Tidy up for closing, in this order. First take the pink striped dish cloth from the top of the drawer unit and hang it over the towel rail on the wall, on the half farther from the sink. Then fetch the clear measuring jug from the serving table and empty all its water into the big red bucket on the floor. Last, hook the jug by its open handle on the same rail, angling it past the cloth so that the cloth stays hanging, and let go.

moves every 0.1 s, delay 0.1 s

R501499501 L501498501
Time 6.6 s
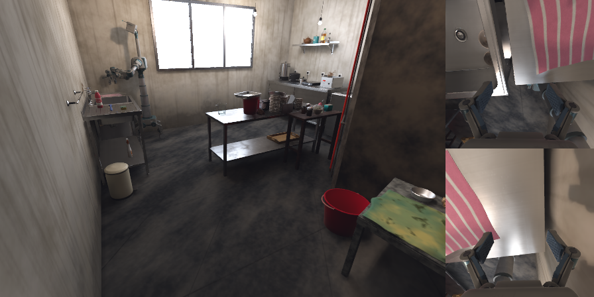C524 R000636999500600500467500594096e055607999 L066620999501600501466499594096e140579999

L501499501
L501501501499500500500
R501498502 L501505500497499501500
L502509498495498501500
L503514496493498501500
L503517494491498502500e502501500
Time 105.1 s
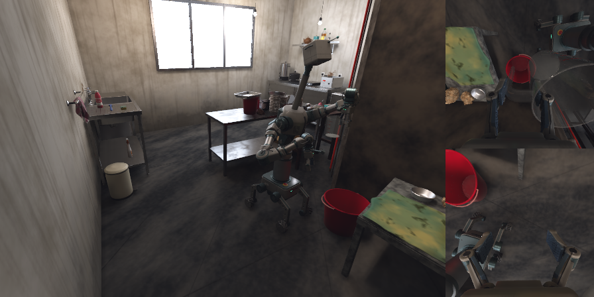C524 R651690581522596485444500417096e567673589 L711621614500600500456500590048e750593679

R499478502e500480502 L499479503e494482501
R500473501e502477502 L500474502500500500500e493479501
R500473502e502476502 L500472502e492478500
R500474502e501477502 L500473502e493478500
R500477501e501478503 L500477502e494480500
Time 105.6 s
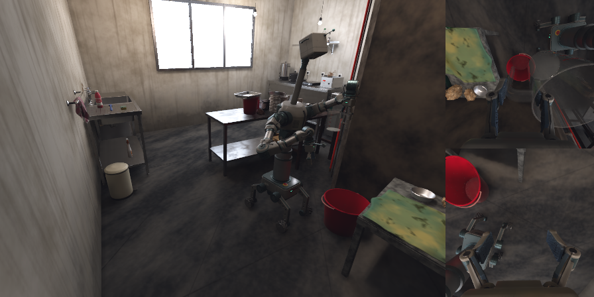C524 R650677581522596485444500417096e567660590 L710608614501600500457501590048e747581680

R500478501e500478503 L501479502e495480500
R501478502e500478503 L501478501e495480500
R501475502e501477502 L500475501e494478500
R500475501e501477502 L500475502e494478500
R500478501e500478502 L500478502e495480500
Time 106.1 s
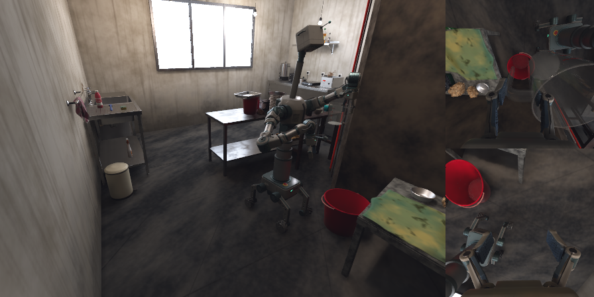C524 R651666581522596485444500417096e566648591 L710597614501600500457501590048e745569682

R500478501e501479502 L501478502e495481499
R500478501e501480502 L501478501e495481499
R500479502e500480502 L500480502e496481499
R500480502e501480502 L500480502e496482499
R500480501e501480502 L500479502e496482498
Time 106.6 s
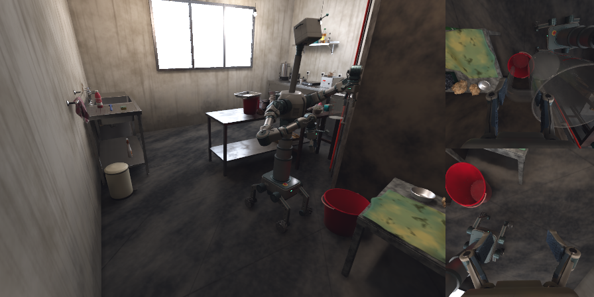C524 R650656581522596485444500417096e566636593 L711587614501600500457501590048e743558683

R500479501e501480502 L500479501e496482498
R500478501e501479501 L500478501e496480498
R500477502e501479501 L501478502e496480498
R500478502e501480501 L501478502e496481498
R500480502e501481501 L501480502e497482498
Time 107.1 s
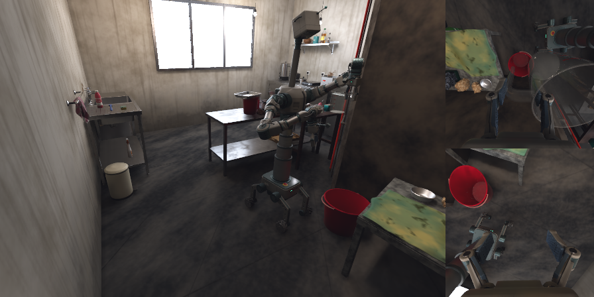C524 R651645581522596485444500417096e566625593 L711576613501600500457501590048e742547683

R500481501e501481501 L500480502e497482497
R500480501e501481501 L500480502e497482497
R500482502e501481501 L500482502e498483497
R500487502500500501500e500485502 L501488502e500487497
R500493501e501492501 L501493502e500493497
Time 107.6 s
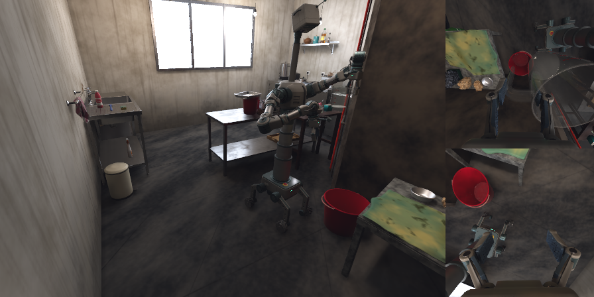C524 R650637581521597485444499417096e566615594 L711568613501600500456501590048e742538684

R501497501500500500500
L500498502501500500500
hold
hold
L500497502
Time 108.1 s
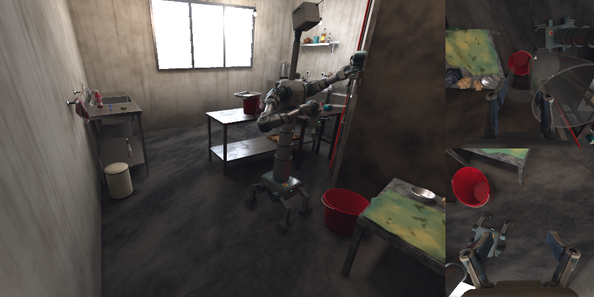C524 R651636581521597485444500417096e566615594 L711567613501600500456500590048e742537683

R500497502500500500500
hold
hold
hold
hold
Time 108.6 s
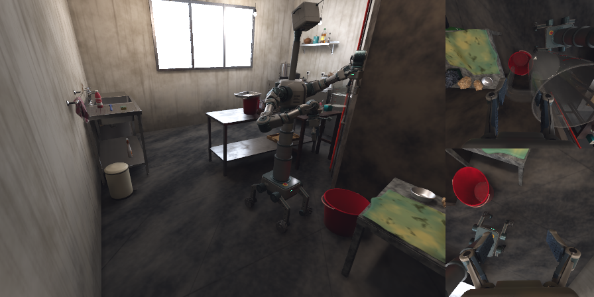C524 R651636581521597485444500417096e566615594 L711567613501600500456500590048e742537683

hold
hold
hold
hold
hold
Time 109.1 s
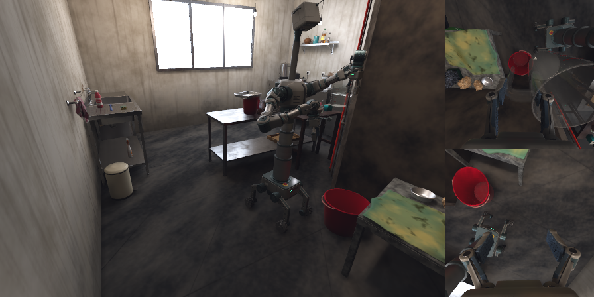C524 R651636581521597485444500417096e566615594 L711567613501600500456500590048e742537683

hold
hold
hold
hold
hold
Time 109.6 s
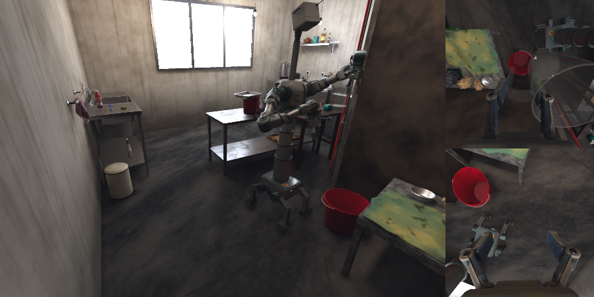C524 R651636581521597485444500417096e566615594 L711567613501600500456500590048e742537683

hold
B500499499
B497496495
B493490489
B489483483
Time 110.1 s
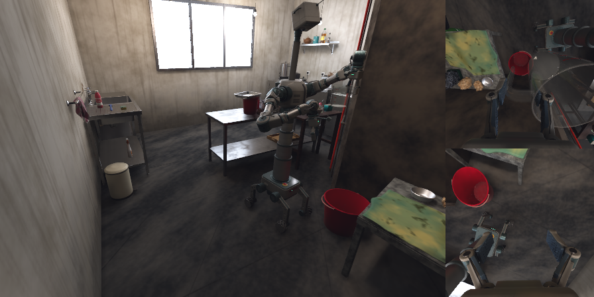C524 R648636581520597485443499418096e562615596 L709568612500600500458500591048e739537682

B484476476
B480470470
B476465465
B472460460
B468456454
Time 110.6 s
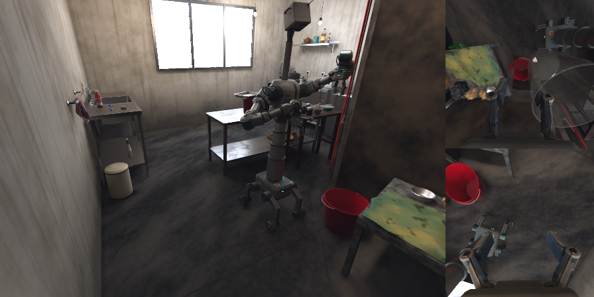C524 R612636580519597483434500425096e528615606 L676567605501600500469500595048e714537670

B466453450
B463450447
B461447444
B459445441
B457443439
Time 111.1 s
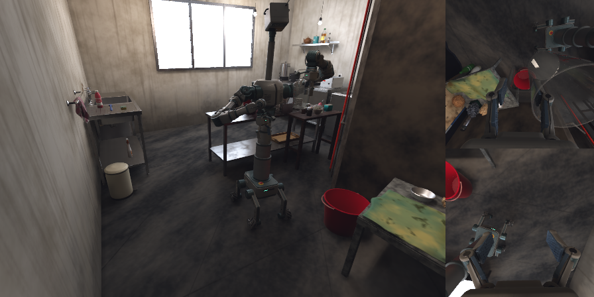C524 R547636592515597479419500442096e477615632 L615567601501600500491500600048e672537657

B456441438
B457441438
B458442439
B458443440
L505498502500500501500 B459445441
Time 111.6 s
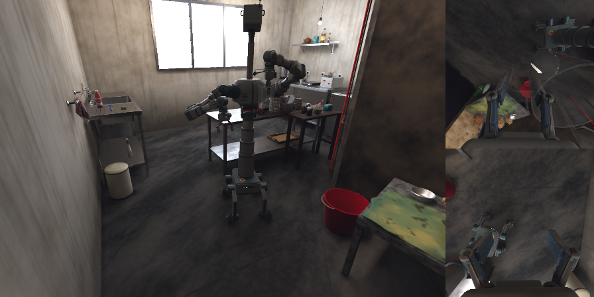C524 R489636616511597476408500460096e425615673 L557567611501600500511500599048e622537654

B461448444
B463451447
B466453451
B470457456
L503499501 B473462461
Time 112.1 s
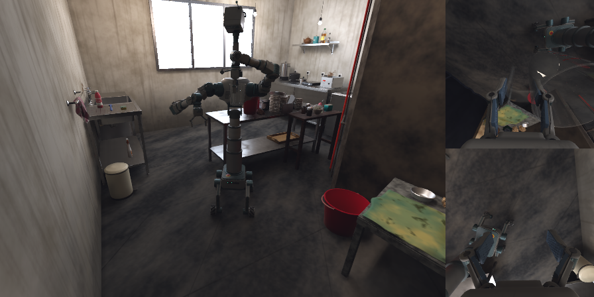C524 R443636648506597475402500478096e391615715 L509567630501600500530500595048e581537660

B477467466
B481473471
B485479478
B490485484
B494491490
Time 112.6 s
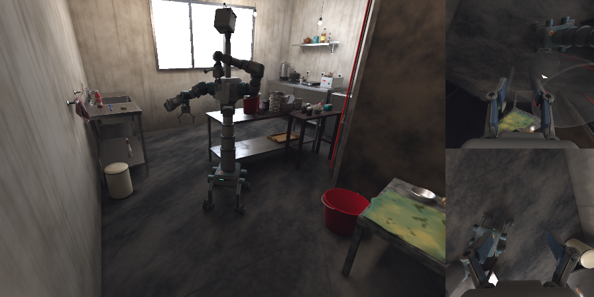C524 R421636668503597474401500488096e377615739 L485567644501600499539500592048e560537666

B498496496
B501496498
B503492496
B504486492
B506480489
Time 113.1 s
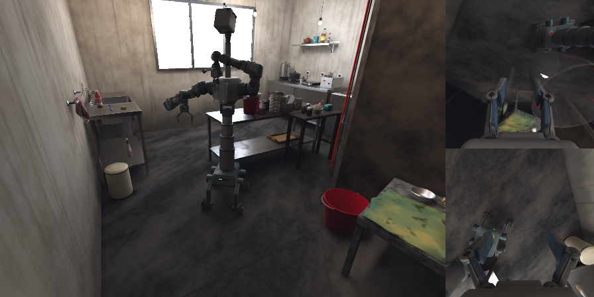C524 R418636669502597474401499490096e372615744 L482567644499600500541500591048e554537665

B507475486
B508470483
B509466479
B511462476
B512458474
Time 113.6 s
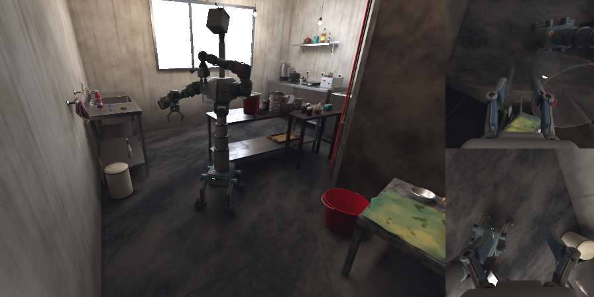C524 R390636677500597474400500498096e354615754 L451567647500600500548500587048e528537663

R500499501 B513453472
B514449469
B515445467
B516441465
B516438463
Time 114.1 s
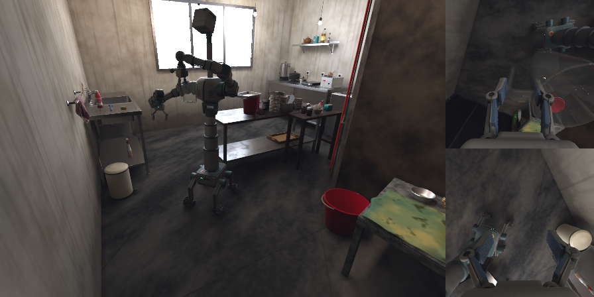C524 R355636690497597474400499509096e325615772 L413567653500600500558500582048e488537661

B517435461
B518433460
B518431459
B518430458
B518429457
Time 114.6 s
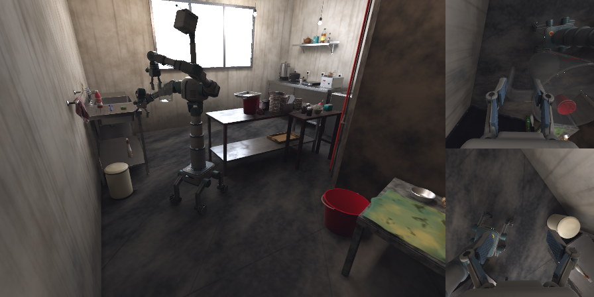C524 R309636715494597475403500524096e292615800 L360567669500600500569500572048e436537666

B519428457
B519427456
B519427456
B519427457
B519428457
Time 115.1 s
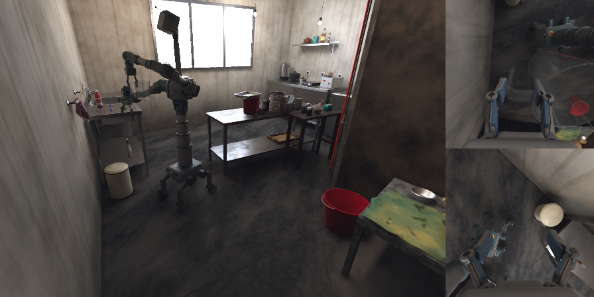C524 R264636749490597476408500539096e261615835 L307567696500600500580500560048e382537679

B518429457
B517431458
B517433460
B517436461
B517438463
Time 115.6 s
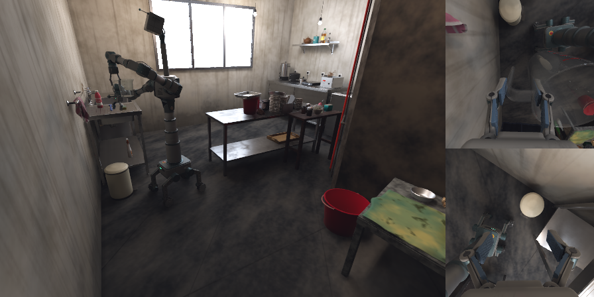C524 R224636792486597478416500554096e238615873 L258567732500600499589500546048e333537701

B516441465
B515444466
B514447468
B513451471
B512456474
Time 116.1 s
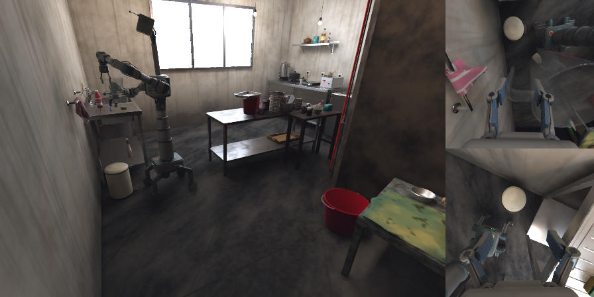C524 R200636826484597480423500564096e223615906 L227567763500600499594500535048e297537722

B511461476
B510465479
B509470482
B507475485
B506480487
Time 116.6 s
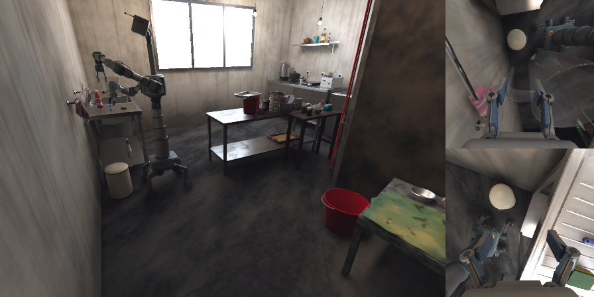C524 R188636846482597481427500569096e216615926 L210567782500600499596500528048e277537738

B504485491
B503490494
hold
hold
hold
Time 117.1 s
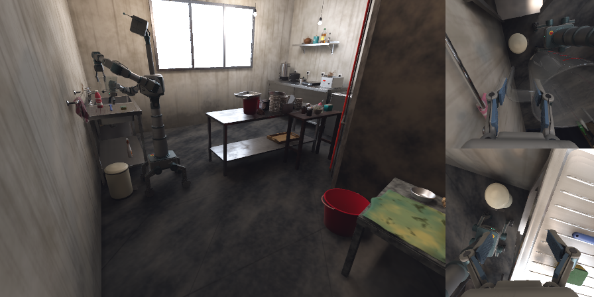C524 R186636851482597482428500570096e214615931 L207567786500600499596500527048e271537742

hold
hold
hold
hold
hold
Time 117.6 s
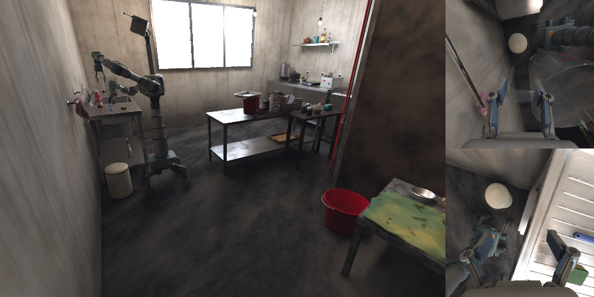C524 R186636851482597482428500570096e215615932 L207567785500600500596500527048e271537743

hold
hold
hold
hold
hold
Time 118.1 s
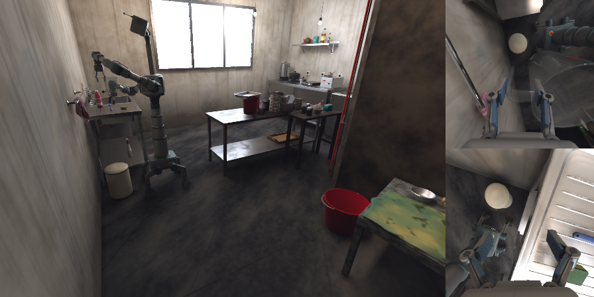C524 R186636851482597482428500570096e215615932 L207567786500600500596500527048e271537743

hold
hold
hold
hold
hold
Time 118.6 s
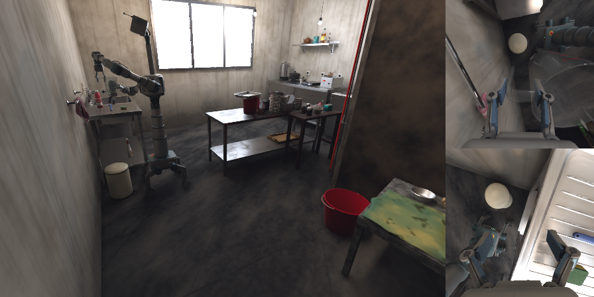C524 R186636851482597482428500570096e215615932 L207567786500600500596500527048e271537743

hold
hold
hold
hold
hold
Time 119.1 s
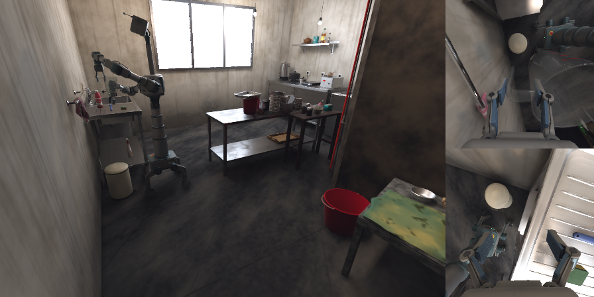C524 R186636851482597482428500570096e215615932 L207567786500600500596500527048e271537743

hold
hold
hold
hold
hold
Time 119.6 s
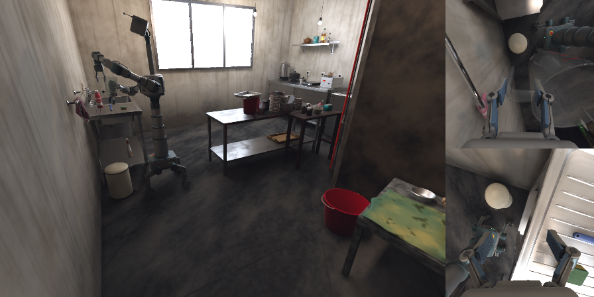C524 R186636851482597482428500570096e215615932 L207567786500600500596500527048e271537743

hold
hold
hold
hold
hold
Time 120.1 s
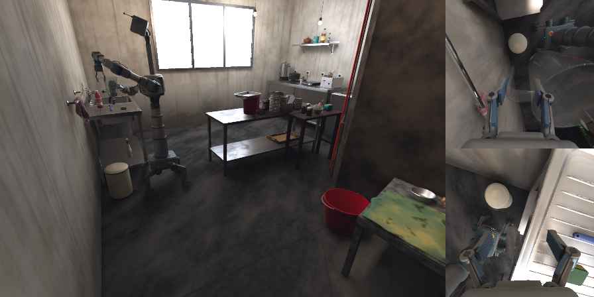C524 R186636851482597482428500570096e215615932 L207567786500600500596500527048e271537743

hold
hold
hold
hold
hold
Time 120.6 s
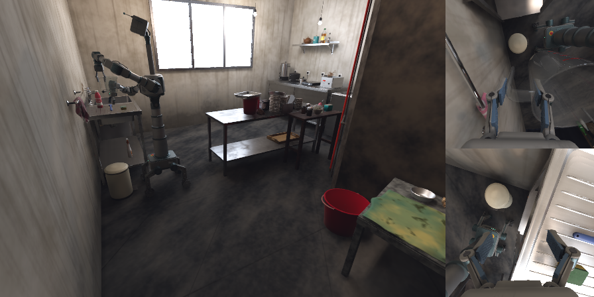C524 R186636851482597482428500570096e215615932 L207567786500600500596500527048e271537743

hold
hold
hold
hold
hold
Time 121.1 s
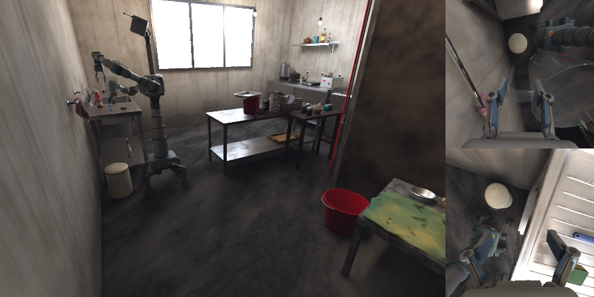C524 R186636851482597482428500570096e215615932 L207567786500600500596500527048e271537743

hold
hold
hold
hold
hold
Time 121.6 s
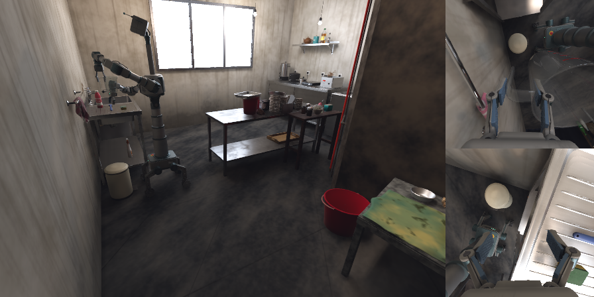C524 R186636851482597482428500570096e215615932 L207567786500600500596500527048e271537743

hold
hold
hold
hold
hold
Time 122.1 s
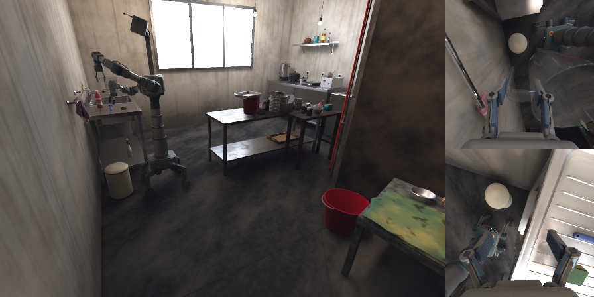C524 R186636851482597482428500570096e215615932 L207567786500600500596500527048e271537743

hold
hold
hold
hold
hold
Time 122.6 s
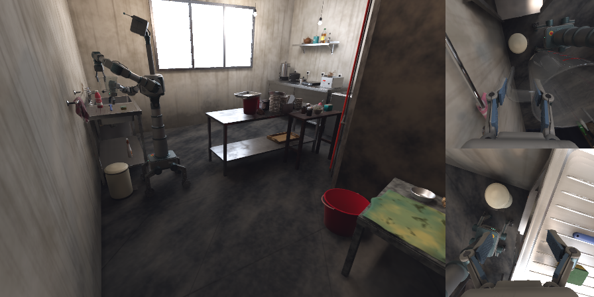C524 R186636851482597482428500570096e215615932 L207567786500600500596500527048e271537743

hold
hold
hold
hold
hold
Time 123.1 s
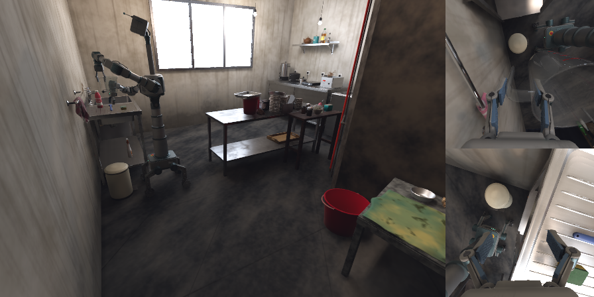C524 R186636851482597482428500570096e215615932 L207567786500600500596500527048e271537743

hold
hold
hold
hold
hold
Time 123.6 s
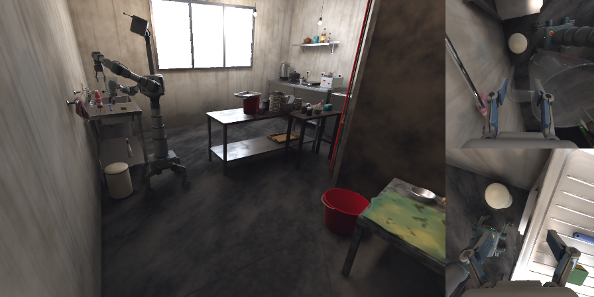C524 R186636851482597482428500570096e215615932 L207567786500600500596500527048e271537743

hold
L501498499
L495499498499499502500e501497504
L488501496498497506500e501492506
L479502494497495509500e499495507
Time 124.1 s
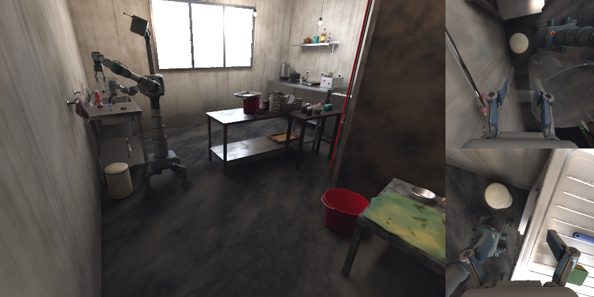C524 R186636851482597482428500570096e215615932 L204568785496600498596504529048e271535744

L473504492496494511500
L468504491495493513500
L465504490495492514500
L464504489495492514500
L464504488495493513500
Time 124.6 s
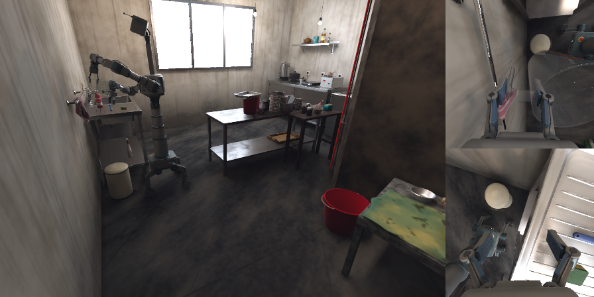C524 R186636851482597482428500570096e215615932 L186571780475596488587528540048e269536748

L466502487497496509500
L470500486499498505500
L475499486
L482498488
L491498493
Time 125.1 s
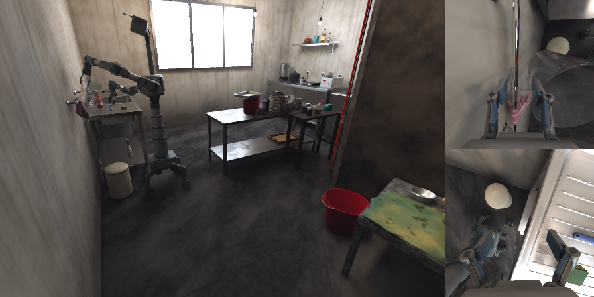C524 R186636851482597482428500570096e215615932 L170572774467593484583536542048e262540755

hold
hold
L503498499500500501500
hold
L503498500500500500500
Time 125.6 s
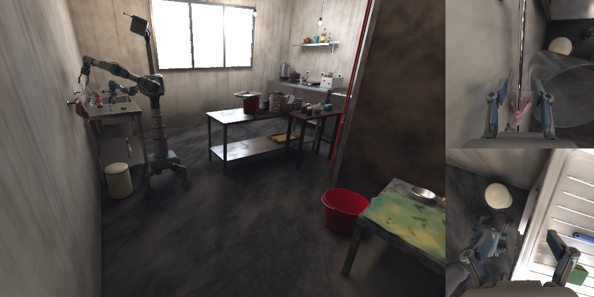C524 R186636851482597482428500570096e215615932 L169572773466593483583538542048e262540755

hold
hold
hold
hold
hold
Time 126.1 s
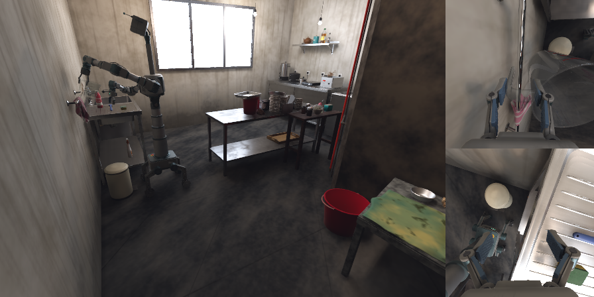C524 R186636851482597482428500570096e215615932 L169572773466593483583538542048e262540755

hold
hold
hold
hold
hold
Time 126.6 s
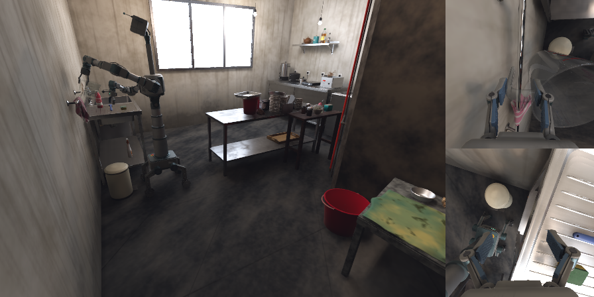C524 R186636851482597482428500570096e215615932 L169572773466593483583538542048e262540755

hold
hold
hold
hold
hold
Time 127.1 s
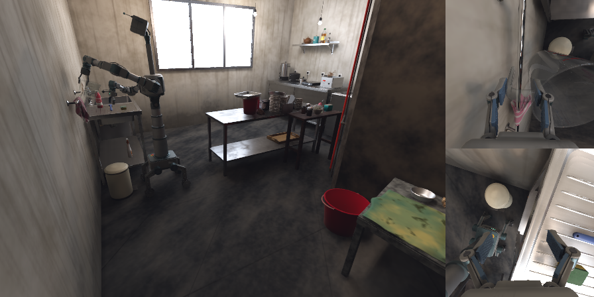C524 R186636851482597482428500570096e215615932 L169572773466593483583538542048e262540755

hold
hold
hold
hold
hold
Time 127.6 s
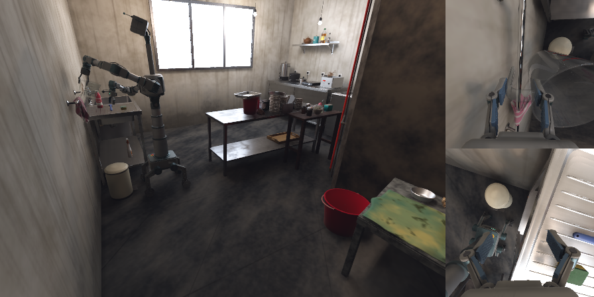C524 R186636851482597482428500570096e215615932 L169572773466593483583538542048e262540755

hold
hold
hold
hold
hold
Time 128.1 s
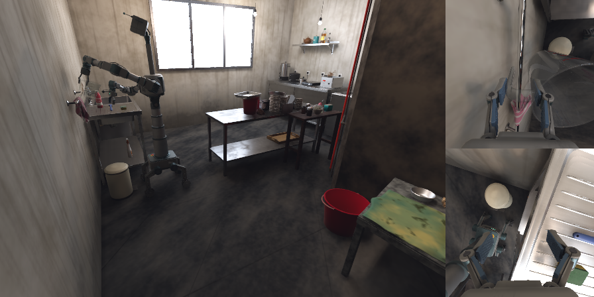C524 R186636851482597482428500570096e215615932 L169572773466593483583538542048e262540755

hold
hold
hold
hold
hold
